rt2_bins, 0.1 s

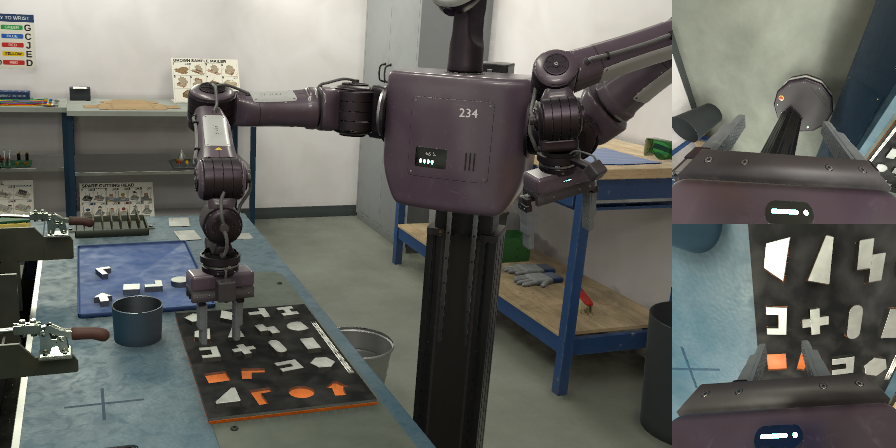R 492 -304 65, 1 0 -100, -72 69 0, 50. L 267 235 281, -25 8 -96, 64 -73 -23, 110. Base. Camera 1620 347 621, -90 -35 -26, -37 93 4

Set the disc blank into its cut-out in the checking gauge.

0 112 117 128 128 129 130 140 128 128 128 128 128 128 0 128 128 128
